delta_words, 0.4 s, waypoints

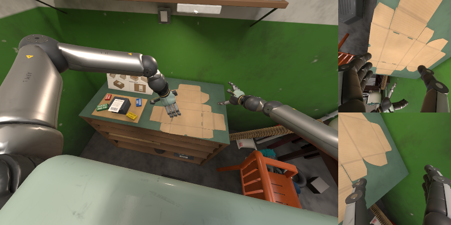R 393 565 557, -16 54 83, 49 -68 54, 126, tips 0 -75 145, 23 74 147, 0 74 147, -23 74 147. L 27 527 423, 34 92 18, -16 -13 98, 105, tips 0 64 145, 23 -59 147, 0 -59 147, -23 -59 147. Base. Head 11 54. Camera 1532, 0 81 58, 100 0 0

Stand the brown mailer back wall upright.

R down 11 away 6 cw 1 tipleft 2t500500500i500500500 L left 29 down 38 away 78 tipnear 10 ccw 32 tipright 14 close 13t500494500i500508500m500508500r500508500 B500500500
